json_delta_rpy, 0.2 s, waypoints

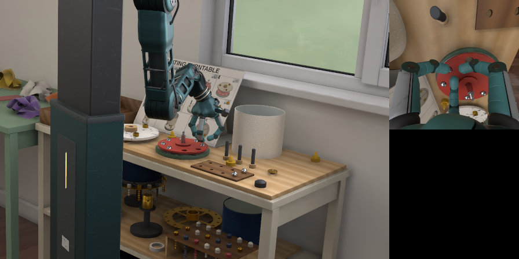R 426 200 843, 0 0 -100, -94 34 0, 22, tips 0 -19 136, 17 10 137, -17 10 137. Base. Camera -869 -1530 1449, 57 78 -25, 82 -57 6

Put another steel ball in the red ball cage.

{"arm": {"position": {"x": -28.3, "y": -44.3, "z": 5.5}, "rotation": {"roll": 0.0, "pitch": 0.0, "yaw": 0.9}, "thumb": {"thumb_x": 0.0, "thumb_y": -0.2, "thumb_z": 0.0}, "index": {"index_x": 0.7, "index_y": 0.1, "index_z": 0.4}, "middle": {"middle_x": -0.4, "middle_y": -0.1, "middle_z": 0.0}}}
